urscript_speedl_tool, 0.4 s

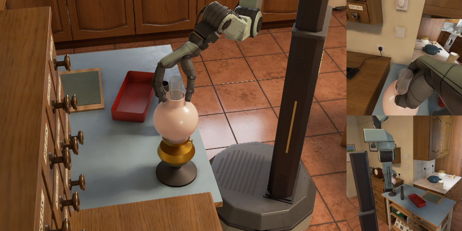R -9 826 1131, -2 88 -47, -100 -1 2, 50, tips 19 17 149, 27 86 150, 5 87 150, -16 79 145. Base. Camera 1964, -1 62 78, 100 1 0

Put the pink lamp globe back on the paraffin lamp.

speedl(in_tool([-0.008, 0.001, 0.016, 0.00, 0.00, 0.00]), a=5)
rq_move(176)
set_thumb([0.000, 0.000, 0.000])
set_index([0.000, 0.000, 0.000])
set_middle([0.000, 0.000, 0.000])
set_ring([0.000, 0.000, 0.000])
set_base([0.000, 0.000, 0.000])
